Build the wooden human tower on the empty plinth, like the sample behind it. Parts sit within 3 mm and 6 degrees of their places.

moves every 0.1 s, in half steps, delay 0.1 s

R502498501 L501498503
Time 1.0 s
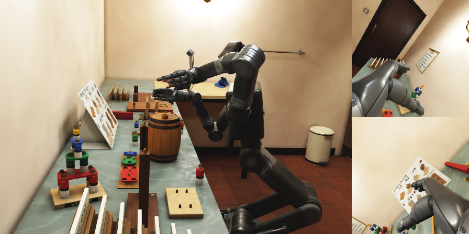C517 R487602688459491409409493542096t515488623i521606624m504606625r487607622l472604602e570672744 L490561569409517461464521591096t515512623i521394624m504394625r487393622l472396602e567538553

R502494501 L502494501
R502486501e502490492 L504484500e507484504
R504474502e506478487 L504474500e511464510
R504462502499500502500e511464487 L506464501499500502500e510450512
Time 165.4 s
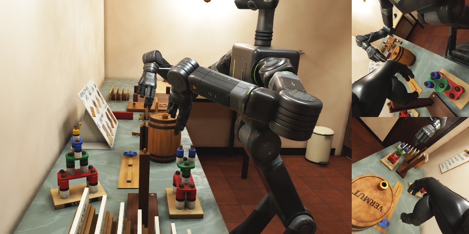C517 R471596591485598486511488401057t515511624i524583625m506583625r490540566l479539560e520588668 L504585497479598506482502402035t515478624i524428626m506428625r490460566l479461560e568553428

R452586503507500472500 L477402498505482509500
R454588502510500471500 L479402497506478510500
R456588503513502473500 L482408496508476511500
R459588502516502477500 L485416495510478512500
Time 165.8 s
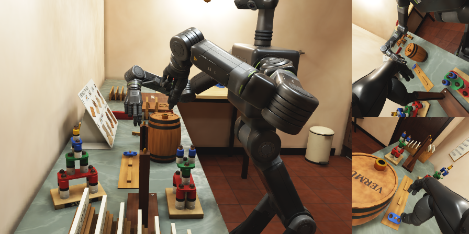C517 R461616591507599492509491401057t515511624i524583625m506583625r490540566l479539560e516591659 L499564496472596506496505400035t515478624i524428626m506428625r490460566l479461560e565549429

R467586504513502482500 L489434495508482511500
R476580504511502487500 L493452496505488507500
R487562505507502495500 L498474499503494504500
R495544502504500497500
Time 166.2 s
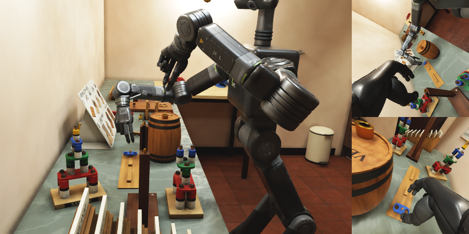C517 R455634592521598501507499400057t515511624i524583625m506583625r490540566l479539560e510591649 L496552495465594507507510401035t515478624i524428626m506428625r490460566l479461560e564547429

R499522502
hold
hold
hold
hold
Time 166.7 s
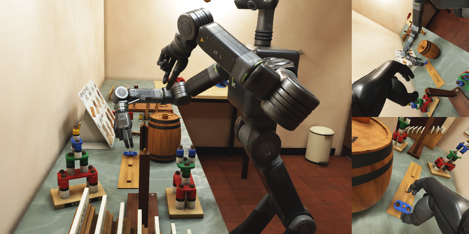C517 R454638592521598502507500400057t515511624i524583625m506583625r490540566l479539560e509592646 L496551495465593507507510401035t515478624i524428626m506428625r490460566l479461560e565547428

hold
L503498504
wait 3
R501518503499498502500t500506500i500495500m500495500
R501536503499496502500
R504542502t500505500i500495500m500495500
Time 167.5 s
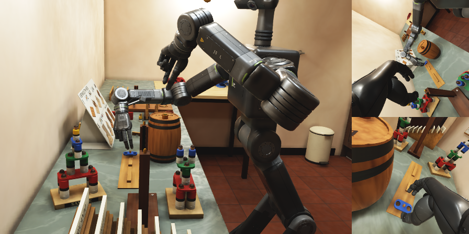C517 R454641592521598502508500400052t515514624i524580625m506580625r490540566l479539560e509592646 L496552495465593507507510401035t515478624i524428626m506428625r490460566l479461560e564547429

R502536501500498500500t500504500i500495500m500495500
R502532501t500504500i500495500m500495500
R502528501t500504500i500495500m500495500
R502516501t500504500i500495500m500495500
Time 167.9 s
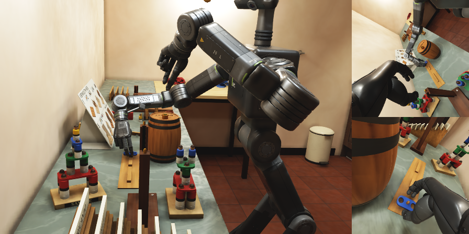C517 R454649592521598502509500400040t515519624i524574625m506574625r490540566l479539560e509594643 L496552495465593507507510401035t515478624i524428626m506428625r490460566l479461560e564547429

R501504503t500504500i500495500m500495500
R501498503t500504500i500495500m500495500
Rt500504500i500495500m500495500
Rt500504500i500495500m500495500
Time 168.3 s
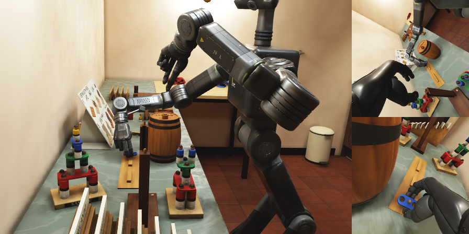C517 R454651592521598502509500400029t515523624i524567626m506568625r490540566l479539560e509595642 L496552495465593507507510401035t515478624i524428626m506428625r490460566l479461560e564547429

Rt500499500i500499500m500497500
Rt500505499i499498499m500498499l500500499
Rt501511498i499496499m500497498r500500497l500500498
R501496503t501515496i499494498m500495497l501500497
